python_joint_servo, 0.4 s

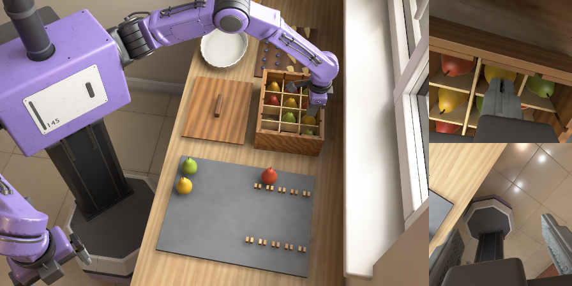R joints 154 4 11 75 21 -97 39, 553 -207 399, 0 0 -100, 0 -100 0, 94. L joints 130 38 -34 72 23 -57 11, 418 653 100, 0 0 -100, 76 -65 0, 3. Torso joints 811. Base. Camera 929 -111 1205, -45 33 -83, 60 80 -1
right.servo_j([2.690, 0.072, 0.200, 1.306, 0.359, -1.684, 0.686])
right.gripper.move(0.094)
left.servo_j([2.265, 0.659, -0.588, 1.257, 0.401, -0.992, 0.187])
left.gripper.move(0.003)
torso.move(0.811)
base.move(0.000, 0.000, 0.000)

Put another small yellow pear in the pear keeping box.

right.servo_j([2.688, 0.070, 0.200, 1.303, 0.360, -1.686, 0.688])
left.servo_j([2.231, 0.674, -0.567, 1.242, 0.399, -0.973, 0.179])
left.gripper.move(0.006)
